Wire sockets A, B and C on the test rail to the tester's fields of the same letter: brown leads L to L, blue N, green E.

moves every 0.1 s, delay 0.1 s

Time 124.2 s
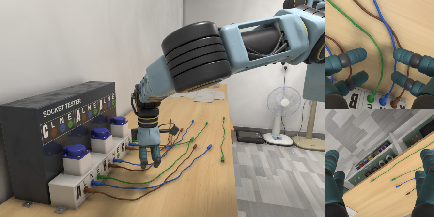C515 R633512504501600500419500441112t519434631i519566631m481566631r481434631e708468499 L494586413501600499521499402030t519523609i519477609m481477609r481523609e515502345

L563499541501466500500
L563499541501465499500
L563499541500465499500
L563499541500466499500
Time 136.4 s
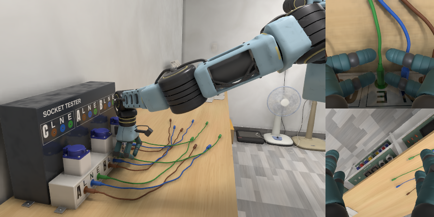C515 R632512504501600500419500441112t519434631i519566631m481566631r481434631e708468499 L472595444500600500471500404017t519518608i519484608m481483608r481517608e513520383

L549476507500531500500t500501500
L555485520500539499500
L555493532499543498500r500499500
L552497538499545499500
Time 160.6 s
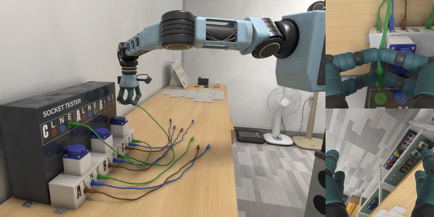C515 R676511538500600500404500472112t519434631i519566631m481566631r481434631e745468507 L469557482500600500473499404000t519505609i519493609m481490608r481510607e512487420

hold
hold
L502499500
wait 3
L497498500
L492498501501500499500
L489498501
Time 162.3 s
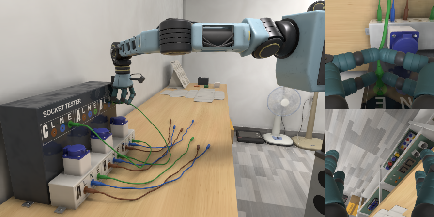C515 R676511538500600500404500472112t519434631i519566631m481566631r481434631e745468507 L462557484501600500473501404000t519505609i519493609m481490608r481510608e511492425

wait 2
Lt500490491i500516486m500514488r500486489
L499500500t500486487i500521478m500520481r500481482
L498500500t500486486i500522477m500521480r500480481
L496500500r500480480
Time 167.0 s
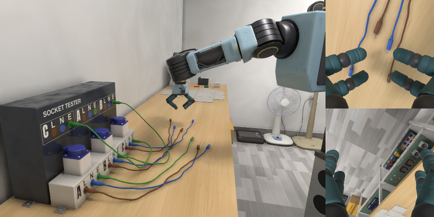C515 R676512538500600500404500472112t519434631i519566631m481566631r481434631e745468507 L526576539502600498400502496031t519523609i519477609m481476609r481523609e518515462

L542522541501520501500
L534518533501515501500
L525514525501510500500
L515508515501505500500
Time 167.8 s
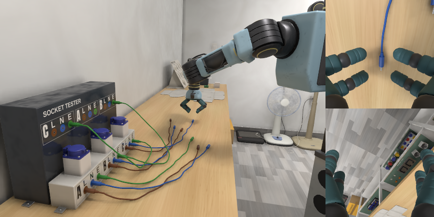C515 R676512538500600500404500472112t519434631i519566631m481566631r481434631e745468507 L543585557500600498403501522031t519523609i519477609m481476609r481523609e534520482

hold
hold
L499500498
L498500498
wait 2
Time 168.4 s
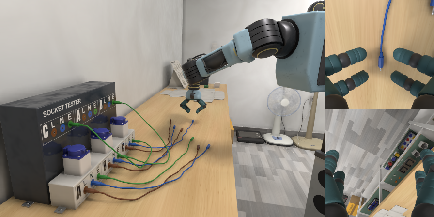C515 R676512538500600500404500472112t519434631i519566631m481566631r481434631e745468507 L543586556500600498402501522031t519523609i519477609m481476609r481523609e534520482

hold
L501509503500501500500t500495500i500505500m500505500r500495500
L501518507
L502528510500501501500t500495500i500505500m500505500r500495500
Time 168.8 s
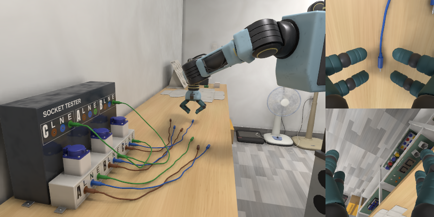C515 R676512538500600500404500472112t519434631i519566631m481566631r481434631e745468507 L542587557501600498403501523027t519521609i519478609m481478609r481522609e534521482

L502531510501501501500t500499500i500501500m500501500r500499500
L502531507501501501500t500495497i500507496m500507496r500493496
L501527504t500499500i500501500m500501500r500499500
L500522501t500495497i500507496m500507496r500493496
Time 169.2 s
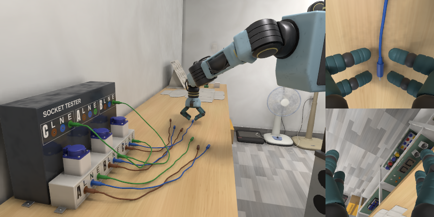C515 R676512538500600500404500472112t519434631i519566631m481566631r481434631e745468507 L543598561500600498403501524017t519517608i519483608m481483608r481517608e542523487

L500516499t500501501i500499501m500499501r500501501
L500509499m500499502
Li500498502r500502502
Lr500502502
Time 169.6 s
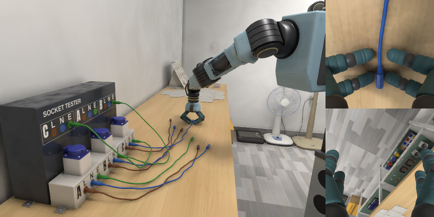C515 R676512538500600500404500472112t519434631i519566631m481566631r481434631e745468507 L543603561500600498403500524015t519516608i519484608m481485607r481515607e546525489

Lr500502502
Lt500501501i500499501r500502502
Lt500496501i500504501m500503502r500497502
L500502498
Lt500496501m500504501r500496501
L500503498t500495500i500505500m500504500r500496500
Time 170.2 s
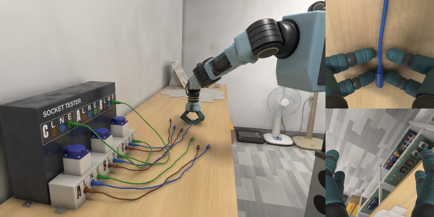C515 R676512538500600500404500472112t519434631i519566631m481566631r481434631e745468507 L543603561499600499403500524011t519514609i519486609m481487608r481514608e546524489

Lt500495500i500505500m500499500r500501500
Lt500495500i500505500
L500502498t500495501i500505501m500499501r500501501
Lt500496500i500504500
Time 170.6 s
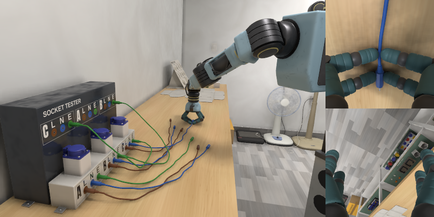C515 R676512538500600500404500472112t519434631i519566631m481566631r481434631e745468507 L543603561499600499403500524000t519508609i519491608m481488608r481513608e546525489

L500502498t500495500i500505500m500499501r500501501
Lt500499499i500501499m500501500r500499500
Lt500496497i500506496m500506497r500494497
Lt500493494i500511491m500511493r500489493
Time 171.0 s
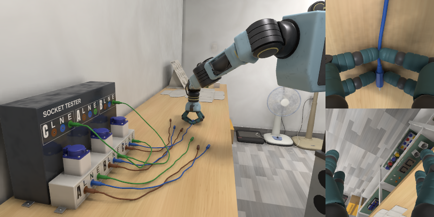C515 R677512538500600500404500472112t519434631i519566631m481566631r481434631e745468507 L543603561499600498403500524000t519506610i519492610m481487609r481513609e546524489

Lt500491492i500514488m500513490r500486490
Li500514489r500488491
Lm500512491
Lt500492494
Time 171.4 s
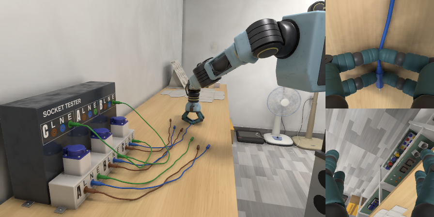C515 R676512538500600500404500472112t519434631i519566631m481566631r481434631e745468507 L543603561499600498403500524000t519505608i519493608m481489607r481511607e546525489

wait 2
L498489495
L495478490500499500500
L487467478500496500500
L480464464500492500500
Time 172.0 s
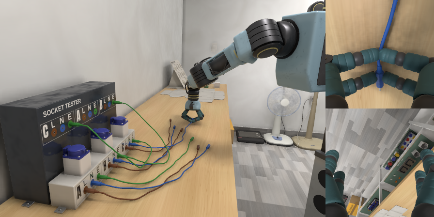C515 R676512538500600500404500472112t519434631i519566631m481566631r481434631e745468507 L542599560499600498403500523000t519505608i519493608m481490607r481511607e543524487

L472463450500488499500
L467464441500485499500
L463465437500483499500
L463466436499481499500
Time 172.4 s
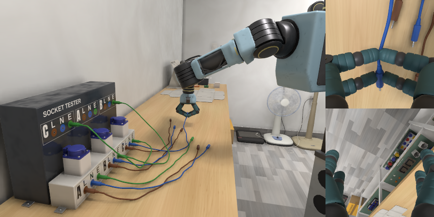C515 R676511538500600500404500472112t519434631i519566631m481566631r481434631e745468507 L532586543500600500400500509000t519505608i519493608m481490607r481511607e526522470

L463466435499479499500
L463466435499478500500
L463466435499477500500
L463466435499477500500
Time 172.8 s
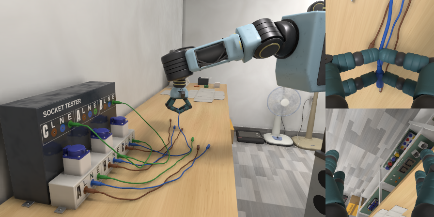C515 R676512538500600500404500472112t519434631i519566631m481566631r481434631e745468507 L519575521500600500401500484000t519505608i519493608m481490607r481511607e514513447

L463465436499476499500
L463465436499475499500
L463466436499475499500
L464467435500475500500e518442451
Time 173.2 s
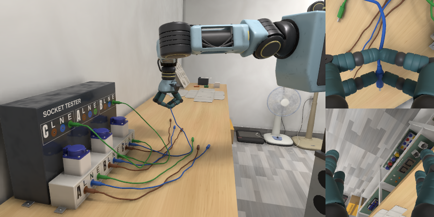C515 R676511538500600500404500472112t519434631i519566631m481566631r481434631e745468507 L506563498500600500410500456000t519505608i519493608m481490607r481511607e511494426

L463469434500475500500
L462472433500475500500
L461477431499475500500
L461481431500476500500
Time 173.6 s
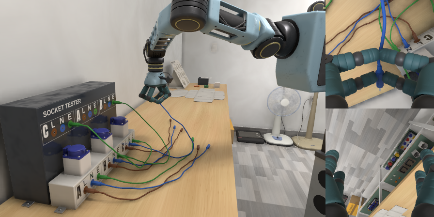C515 R676511538500600500404500472112t519434631i519566631m481566631r481434631e745468507 L493553476500600500427500431000t519505608i519493608m481490607r481511607e518474410

L461483431500477500500
L461484431500478500500
L461484431499480500500
L461485432499481501500
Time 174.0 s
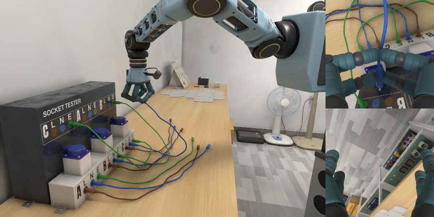C515 R676511538500600500404500472112t519434631i519566631m481566631r481434631e745468507 L479547452500600501449501414000t519505608i519493608m481490607r481511607e527466400

L464486435499483501500
L467487440499485501500
L472489450499489501500
L478491461499492501500
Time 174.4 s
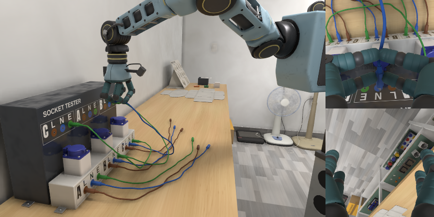C515 R676511538500600500404500472112t519434631i519566631m481566631r481434631e745468507 L466543429500600501467501405000t519505608i519493608m481490607r481511607e531465396

L487495477
L495497489
hold
hold
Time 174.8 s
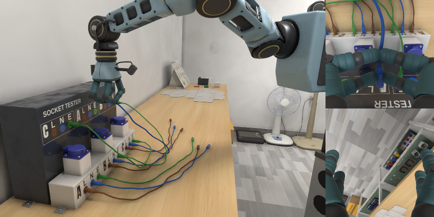C515 R676511538500600500404500472112t519434631i519566631m481566631r481434631e745468507 L461541421500600500472500404000t519505608i519493608m481490607r481511607e531466395

hold
hold
hold
L502499500
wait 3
B496503500
